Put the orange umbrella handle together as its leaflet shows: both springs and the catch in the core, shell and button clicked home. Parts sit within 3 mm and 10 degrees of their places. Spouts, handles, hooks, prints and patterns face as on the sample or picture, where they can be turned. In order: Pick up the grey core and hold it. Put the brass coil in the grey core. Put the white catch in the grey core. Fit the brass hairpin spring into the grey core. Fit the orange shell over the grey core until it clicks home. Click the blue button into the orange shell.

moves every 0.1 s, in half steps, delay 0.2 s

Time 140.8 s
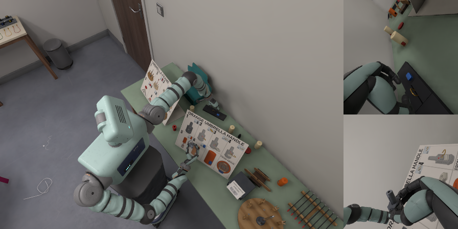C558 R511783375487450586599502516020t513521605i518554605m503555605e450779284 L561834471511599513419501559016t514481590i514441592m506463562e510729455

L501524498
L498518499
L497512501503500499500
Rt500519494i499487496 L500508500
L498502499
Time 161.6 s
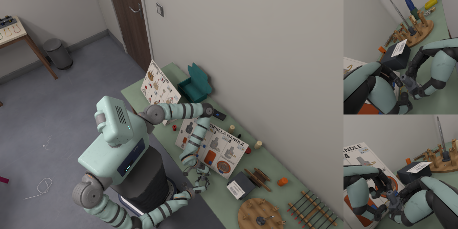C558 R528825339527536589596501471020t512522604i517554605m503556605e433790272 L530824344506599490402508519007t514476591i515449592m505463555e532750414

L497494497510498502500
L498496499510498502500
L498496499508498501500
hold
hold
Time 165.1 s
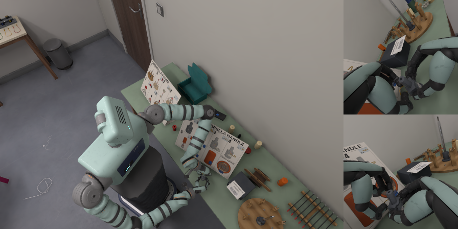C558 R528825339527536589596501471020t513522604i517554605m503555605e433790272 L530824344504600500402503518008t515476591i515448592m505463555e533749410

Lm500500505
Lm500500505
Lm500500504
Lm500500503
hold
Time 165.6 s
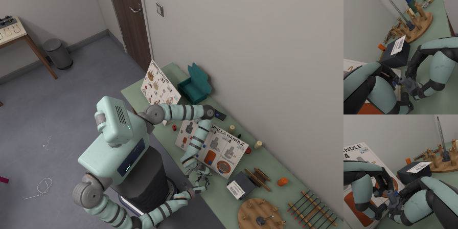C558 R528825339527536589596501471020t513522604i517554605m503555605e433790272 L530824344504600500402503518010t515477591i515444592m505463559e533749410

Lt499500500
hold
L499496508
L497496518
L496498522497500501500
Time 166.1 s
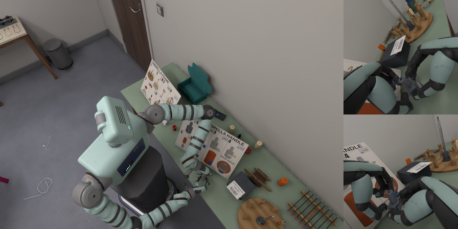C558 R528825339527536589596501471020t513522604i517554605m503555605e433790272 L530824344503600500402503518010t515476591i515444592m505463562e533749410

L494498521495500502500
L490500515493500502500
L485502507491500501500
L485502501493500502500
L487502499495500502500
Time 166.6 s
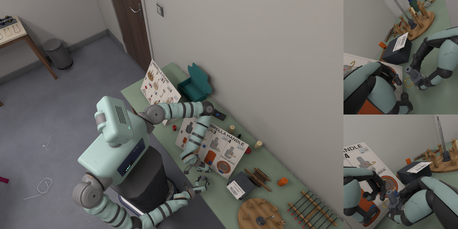C558 R528825339527536589596501471020t513522604i517554605m503555605e433790272 L529824349502600496402503518010t514476591i515444592m505463562e532748416

L492500499496500500500
hold
hold
L497496497
L496496494
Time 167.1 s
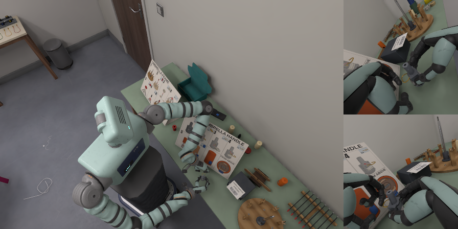C558 R528825339527536589596501471020t513522604i517554605m503555605e433790272 L527825349501600491402503518010t514476591i515444592m505463562e531750417

L496498494
L496498494
L496498494
L496496494
L496496494
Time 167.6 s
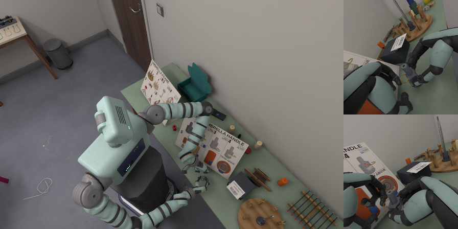C558 R528825339527536589596501471020t513522604i517554605m503555605e433790272 L526825348501600491402503518010t514476591i515444592m505463562e531750416

L496496494
L496496494i499501499
L497496497500500500500
L497498497i500501499
hold
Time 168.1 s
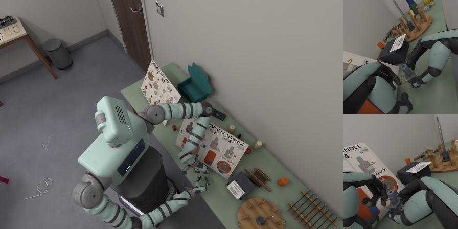C558 R528825339527536589596501471020t512522604i517554605m503555605e433790272 L526825347501600492402503517010t514476591i514444592m505463562e531751416

Rt503522493i500484494m500493497 Li500501500
Rt504529489i500479492m500490496 L495496496
Rt504530488i500479491 L496496494
Rt504531488i498478491m501489496 L497496492
Rt505532487i496480491 L497496492i500501500
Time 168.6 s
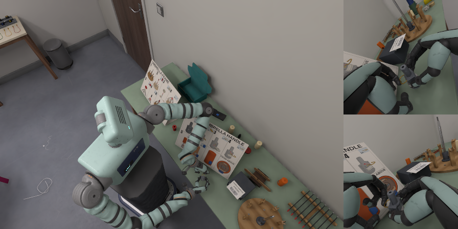C558 R528825339527536589596501471020t512522604i520553605m503555605e433790272 L526825346501600492402503517010t514476591i514444592m505463562e531751415

Ri493483493m500488495 L495496492
L496496494
L497496497
Rt508534486i496481492
hold
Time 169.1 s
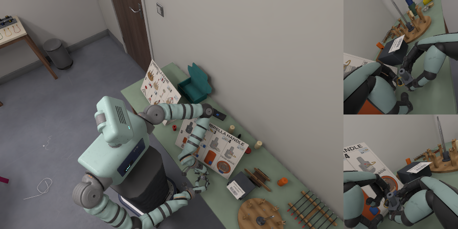C558 R528825339527536589596501471020t511521605i520552605m503555605e433790272 L526825345501600492402503517010t514476591i514444592m505463562e531752414

Li500502499
hold
L497498501e502494494
L499500502
L500500504i500502499
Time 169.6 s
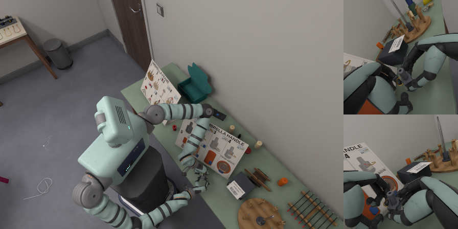C558 R528825339527536589596501471020t513521605i520552605m503554605e433790272 L526825345501600491402502517010t514476591i514444592m505463562e531752414

L500500511503500499500
L499498513505500498500
Ri497479491m501491496 L498494510507500498500
L498492506507500498500i500499500
L495490502505498498500
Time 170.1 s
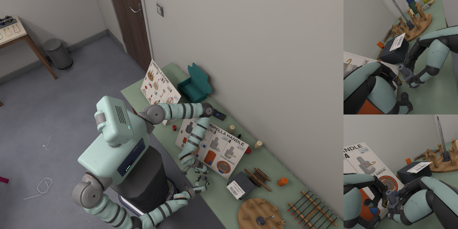C558 R528825339527536589596501471020t514521605i520553605m503554605e433789272 L526826347502600494402503518009t514476591i515446591m505463562e532751414

L494490500507498498500
L494490500507500498500
L494492500505500498500
L496492500505500498500
hold
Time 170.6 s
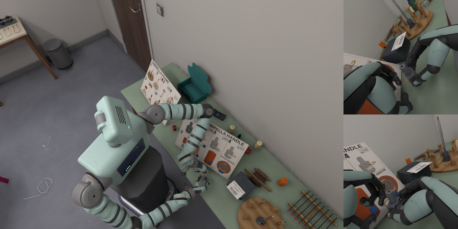C558 R528825339527536589596501471019t515521605i518553606m504554604e433790272 L526824348503600500402503517009t514476591i515445591m505463562e532750413

Rt503533486i498478490
hold
hold
L501500496
L502502494
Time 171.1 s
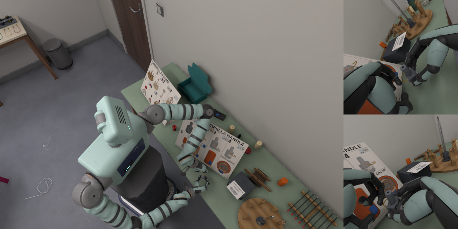C558 R528825339527536589596501471020t514521605i524552605m504555605e433790272 L526824348504600502402504517009t514476591i515445591m505463562e532751412

L500500494
L497498492
L495498492
Rt507533486i492479490m499489495 L494498493
L494496493
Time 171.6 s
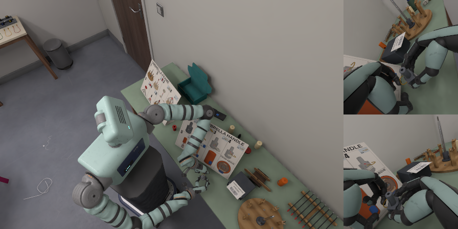C558 R528825339527536589596501471020t512521605i524551605m505555605e433790272 L526824347504600502402504517009t514476591i515445591m505463562e532751411

L497496492i500501500
L497496492i500501500
Ri498479490m501491496 L494496493i500502500
hold
hold
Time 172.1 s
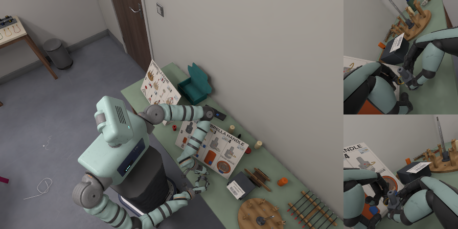C558 R528825338527536589596501471019t514521605i519552605m503554604e433789271 L526825345504600502401503517010t514476591i514443592m505463562e532752409

Ri504481493m500494498 Li500504499
Rt501534486 Li501504498
Li501505498
Rt500534485i499478490 L497500501
L499502504
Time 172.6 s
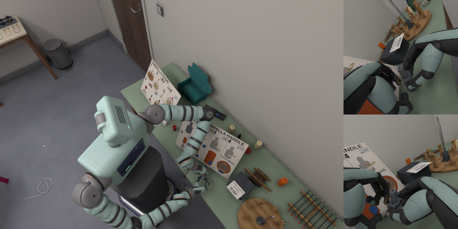C558 R528825339527536589596501471019t516521605i519553605m503553604e433789271 L526825345504600502401503517010t514476591i514443592m505463562e532752409

L499502508
L499500513497500501500
L502496516495500502500
Rt503532486 L507494515493500502500i500499500
L511492511493500502500i499498501
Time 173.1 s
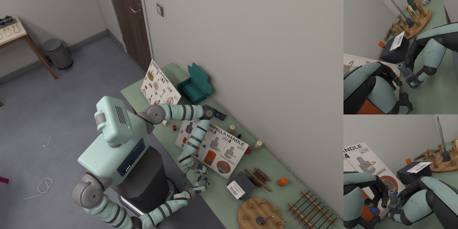C558 R528825339527536589596501471019t514522605i515554605m503553605e433790272 L526825347503600500401503517008t514476591i515447591m505463562e532752411

L512492507493500502500t500498500i500502501
L514492503494500500500t500495500i500504501
L515494501496500500500i501505500
L509496499i501505500
Rt501532486 Li501505500
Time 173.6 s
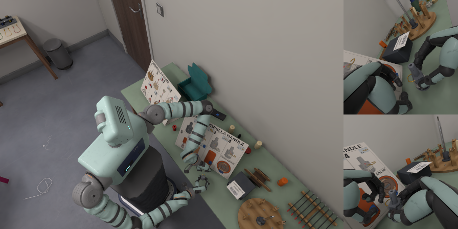C558 R528825339527536589596501471019t514522605i515554605m503553605e433790272 L530824349502600494401503517005t514474591i515448592m505463562e531748417

Lt500499500i500505500
Lt500498500i500505500
Lt500497500i500504499
Lt500496500
Lt500495500e505492493
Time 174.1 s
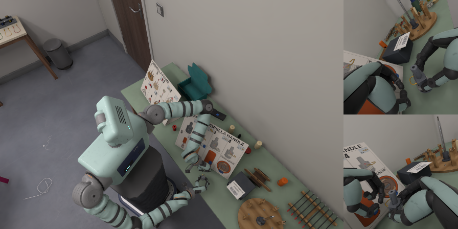C558 R528825339527536589596501471019t513522605i515554605m503554605e433790272 L531824349501600493401502517000t514470591i516455592m505463562e531748418

Li500501500e512478481
Lt500495500e515468472
Lt501498498i501503498m500500499e515464465
Lt501498498i501504498m500500498e513466466
Lm500500497
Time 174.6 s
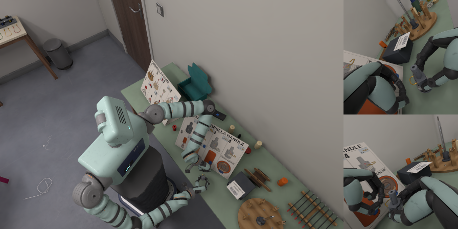C558 R528825339527536589596501471019t513522605i515554605m503554605e433790272 L531824349501600493401503517000t514466591i516456592m505463562e533744415

hold
Lm500500497
hold
hold
R498502499498500499500t501532486 L498502499498500499500i500502499
R498508499494500498500 L499510497496502499500
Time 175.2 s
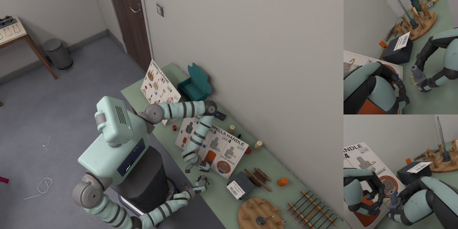C558 R528825339527536589596501471019t513522605i515554605m503554605e433790272 L531824349501600493401502517000t515467590i516458591m505463558e535739411

R499516502490500498500 L499520497497504497500t500498499e493530512
R499524504487500499500 L499528497495506496500e488544521
R499528504485502499500 L501532498493506497500e486542520
R499528502486502497500 L501532496493506497500i501501499e489534513
R499524502488500498500 L500528496493506497500e491526507
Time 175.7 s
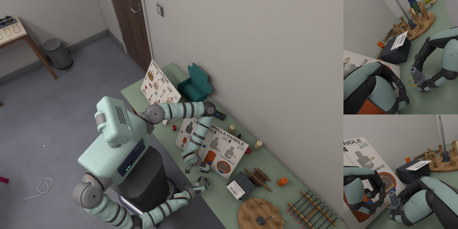C558 R529830339527542587596499471019t510522604i515553605m503555605e433791274 L531829349503600491402505519000t514467590i516458591m505463557e533745413

R500518500490500498500 L499522497494504498500e491524507
R500510500492500499500 L499512497497502497500e490522509
R498504499 L499506497e493516508
R497504501497500501500 L498504499498500499500
R497506501t506532486m501490496 L497504501
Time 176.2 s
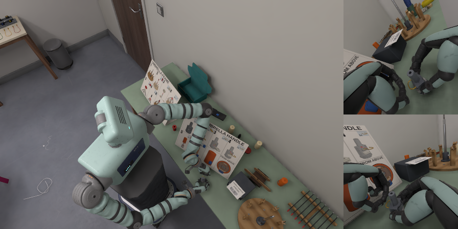C558 R529837339528550582595494471019t510522604i515553605m503555605e433793279 L532837348505599485403508523000t514467590i517457591m505463557e531753416

R498508499498500499500 L497504501
R498506499 L498504499
R496504499
hold
hold
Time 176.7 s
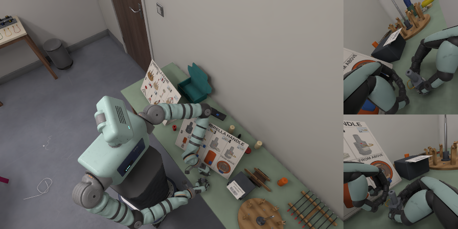C558 R529839339528552581595493471019t513522604i516554605m504554605e434792280 L532839348505599484403508523000t514467590i517457591m505463557e530755416

L496498494
Rt501531487m500491497 L495500492
L497500492
L497498492
L497496492t501496498i500504498
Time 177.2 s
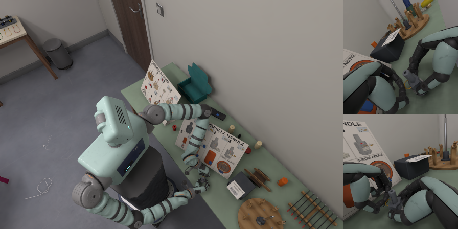C558 R529839339528552581595493471019t513522604i516554605m504554605e434792280 L532839347505599484403508523000t514467590i517457591m505463557e530756415

L497496492t502490494i501510494
L495498492t503484489i503515488m500500498
L495498492t503482488i503516487
Lm500500497
Li504515488
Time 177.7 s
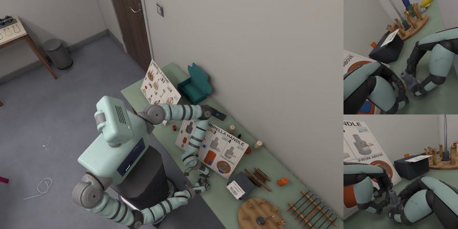C558 R529839339528552581595493471019t513522604i516554605m503554605e434792280 L531840345505599484403508523000t514466590i516458591m505463557e530757414

Lm500500498
Lm500499498
Lt504483488
L498496495
Rt500531487 L497496492
L495498492
L497498492
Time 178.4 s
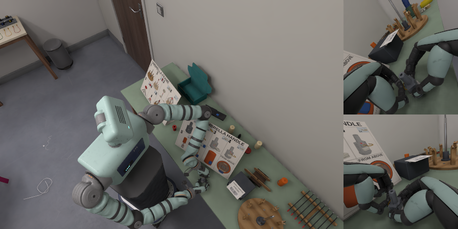C558 R529839339528552581595493471019t513522604i516554605m503554605e434792280 L531839345505599484403508523000t514465590i516458591m506462553e530757414

hold
L498496495
hold
hold
L496496494
hold
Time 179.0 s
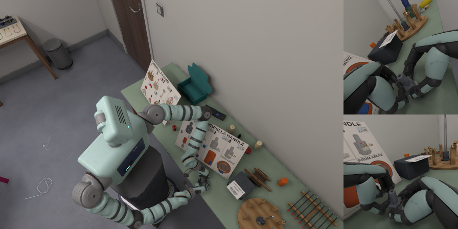C558 R529839339528552581595493471019t513522604i516554605m503554605e434792280 L531840344505599484403508523000t514465590i516458591m506462553e530757413

hold
hold
L500496504
Rt499531487 L502494516
L505486526e504478519
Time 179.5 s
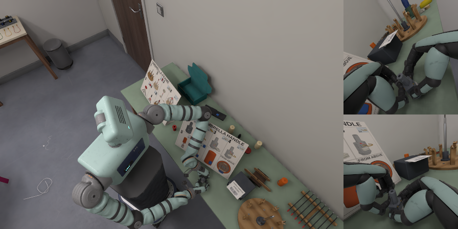C558 R529839339528552581595493471019t513522604i516554605m503554605e434792279 L531840344505599484403508523000t514465590i516458591m506462553e530758413

L508478529
L506480524
L502486516
L501492509
hold
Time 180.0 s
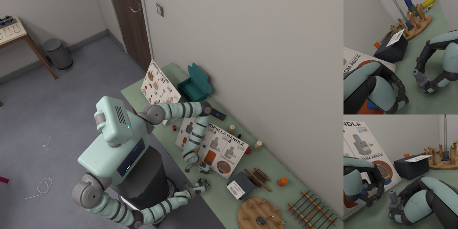C558 R529839339528552581595493471019t512522604i516554605m503554605e434792280 L532836350505599484403508523000t514465590i516458591m506462553e530753418

Lt504485490i504514489m500499499
Lt503489493i503510493m500499498
L496494499t502494496i501506496
R497500501 L494486500499504502500t501499499i501501499m500499498
R497498501t499524492i501481493m500493498 L491478501496508505500t501500499i501500499m500501501
R497498501t499509498i501494498m500498499 L489468502495512507500m500501503
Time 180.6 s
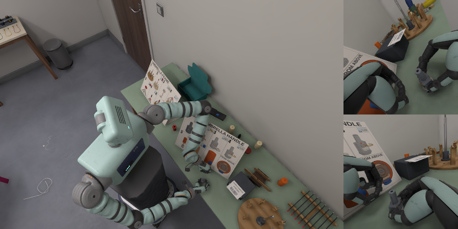C558 R529839339528552581595494471019t512522604i516554605m503554605e434792280 L533835351505599484403508523000t514465590i516458591m506461551e530752419

Rt501500500i500501500m500501500 L485458501494514510500m500502505
Rt501499500i499502500 L482456497491514512500m500501504
Rt500499500i499502500m500502500 L481460493492516510500m500501503e501460515
Rt499498500i499502500m500502500 L481466488492516510500m500500502e502464511
R497496497t499495500i500505500m500506500 L480470486489514511500e500472511
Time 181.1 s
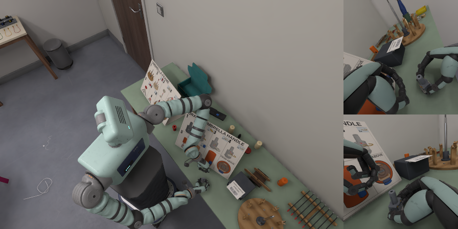C558 R529839339528552581595494471023t513520605i516556606m503556605e434792280 L529827351495598479406502533000t514467590i517457591m506463555e530743425

R494490489t500490499i501510499m500511500 L480474486492514510500e499480508
R491482479t500493499m500508500 L484478485493512508500e500484506
R486472469i502506500 L487484489493508506500
R482462459t500499500 L492490493497506503500
R476454446 L495494496
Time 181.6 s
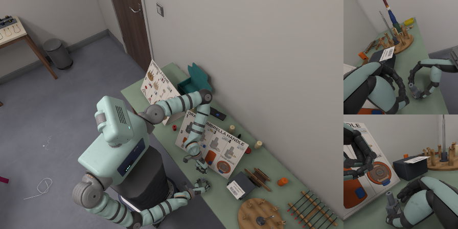C558 R529838338528552581595494471037t512514604i516563605m503564605e432793277 L525820347484595473411498545000t514467590i517457591m506463557e530736428

R469456435499498502500t500498500i501502500m500503500
R464466422497496503500t500495500i500505500m500507500
R456478413496494505500i500505500
R451482409493492506500
R450484408492494505500
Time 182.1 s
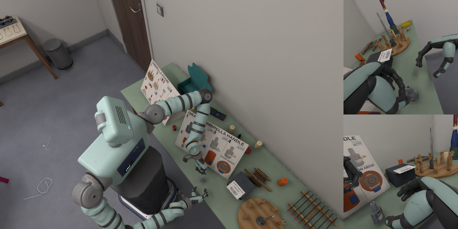C558 R522827321527554580596494472046t512510604i518569605m503569605e424789260 L523818346481594472412497548000t514467590i517457591m506463557e530735428

R447484409491494507500
R444482412490494509500 Li499502499
R444480412490496509500
R443478414488496510500
R442476416485498511500
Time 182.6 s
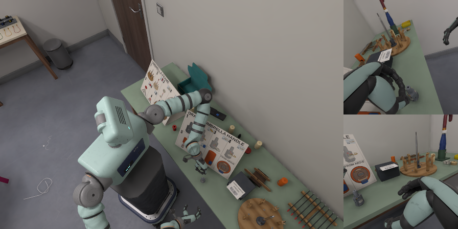C558 R508824295519562577597499477053t512507604i517572605m503573605e418767236 L523818346481594472412497548000t514467590i517457591m506463557e530735428

R440474417482500513500
R436472420480500514500
R435470424479500516500
R437470431478502517500
R440470439476502517500
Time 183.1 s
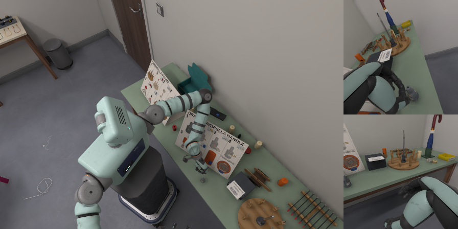C558 R491818271511574566597506477053t512507604i517572605m503573605e412739225 L523818346481594472412497548000t514467590i516457591m506463557e530735428

R448474450479502516500
R457478460482502513500
R470484473488502510500
R482490485491502507500
R491494495
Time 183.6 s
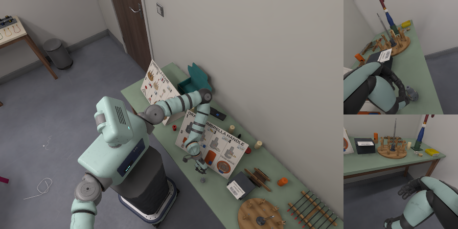C558 R476811254502586551595514473053t512507604i517572605m503573605e404718223 L523818346481594472412497548000t514467590i516457591m506463557e530735428

hold
hold
hold
hold
hold
hold
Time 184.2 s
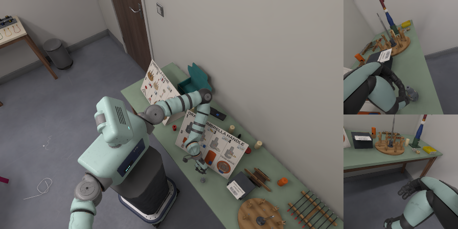C558 R474810252500588548594516471053t512507604i517572605m503573605e403716224 L523818346481594472412497548000t514467590i516457591m506463557e530735428

hold
B500499502
R499498504 B501498506
B503495513
B504493520
L498498499 B505490527
B506488533
B508486540
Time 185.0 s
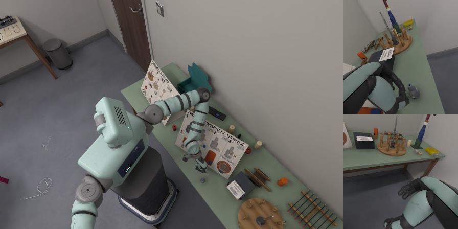C558 R478810253498588547595516475053t512507604i517572605m503573605e407716221 L523818348482594471411497545000t514467590i516457591m506463557e527735430

B509484546
B510481551
B511479556
B513478562
B514477566
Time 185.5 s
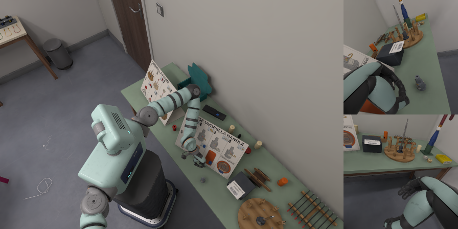C558 R493810254490588546598516490053t512507604i517572605m503573605e429716211 L522819355487594469405497530000t514467590i516457591m506463557e512735437

B514476570
B515474573
B516473576
B516472579
R499498498 B516472580
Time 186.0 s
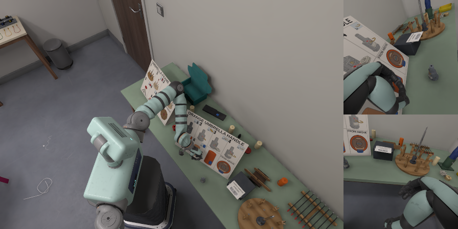C558 R516810261478588542597516516053t512507604i517572605m503573605e465716204 L519819367496594466400497504000t514467590i516457591m506463557e488735443

B517471581
B517471582
B517471582
B517472581
B517472580
